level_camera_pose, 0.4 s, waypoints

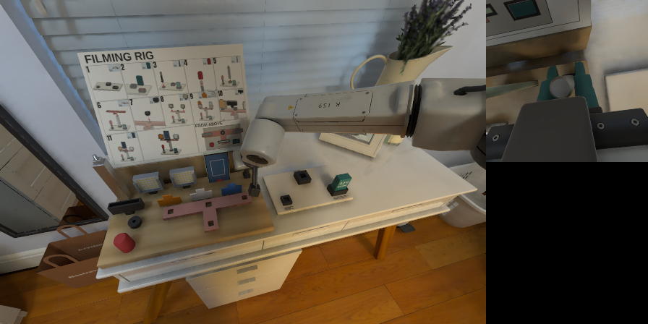R 10 421 417, -13 83 55, 97 0 22, 21. Base. Head 4 44. Camera 1253, 0 70 72, 100 0 0
R503605354487583555597500522021 B500500500 E500500

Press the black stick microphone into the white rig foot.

R507598351488583555598500522001
